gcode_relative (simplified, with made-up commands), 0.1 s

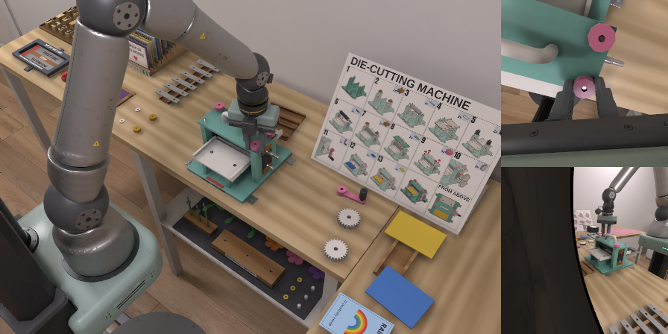R 457 -91 144, 0 0 -100, 38 -93 0, 24. Camera -168 -634 981, 50 45 -74, 63 -78 -5

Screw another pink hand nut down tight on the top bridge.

G91 G1 X-0.2 Y0.4 Z0.0 A0.0 B0.0 C-13.2 S20.9
